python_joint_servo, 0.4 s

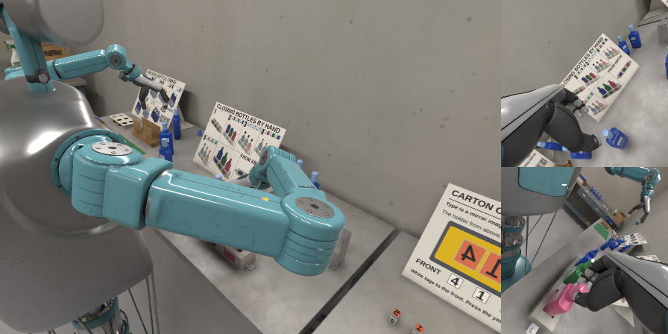R joints 77 60 -88 113 104 -55 -46, 376 -175 177, 0 0 -100, 0 100 0, 15, tips 15 33 124, 22 63 125, 4 63 125. L joints 63 81 -48 113 81 -67 17, 451 380 307, 0 -1 -100, -97 26 0, 48, tips 15 -15 124, 21 -78 125, 4 -78 125. Torso joints 437. Base. Camera -94 -653 708, 63 59 -50, 70 -71 5
right.servo_j([1.351, 1.040, -1.532, 1.978, 1.819, -0.954, -0.796])
right.gripper.move(0.015)
right.move_thumb(0.015, 0.033, 0.124)
right.move_index(0.022, 0.063, 0.125)
right.move_middle(0.004, 0.063, 0.125)
left.servo_j([1.092, 1.413, -0.839, 1.973, 1.411, -1.175, 0.291])
left.gripper.move(0.048)
left.move_thumb(0.015, -0.015, 0.124)
left.move_index(0.021, -0.078, 0.125)
left.move_middle(0.004, -0.078, 0.125)
torso.move(0.437)
base.move(0.000, 0.000, 0.000)

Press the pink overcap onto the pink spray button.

right.servo_j([1.341, 1.037, -1.534, 1.973, 1.811, -0.947, -0.800])
right.gripper.move(0.002)
right.move_thumb(0.014, 0.033, 0.124)
right.move_index(0.022, 0.062, 0.125)
right.move_middle(0.004, 0.062, 0.125)
left.servo_j([1.092, 1.413, -0.840, 1.973, 1.410, -1.174, 0.291])
left.move_thumb(0.016, -0.015, 0.124)
left.move_index(0.021, -0.078, 0.126)
